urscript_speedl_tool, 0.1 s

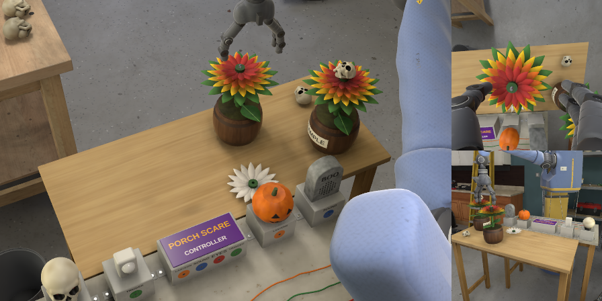R 98 1188 1398, -1 100 0, 95 0 32, 134, tips 0 -79 177, 15 78 178, -15 78 178. Base. Camera 1499, 2 76 65, 100 -2 0

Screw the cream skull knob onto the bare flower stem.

speedl(in_tool([0.166, 0.150, 0.037, -0.04, -0.01, 1.34]), a=5)
rq_move(58)
set_thumb([0.000, 0.017, -0.001])
set_index([0.000, -0.040, -0.004])
set_middle([0.000, -0.029, -0.004])
set_base([0.001, 0.000, 0.01])
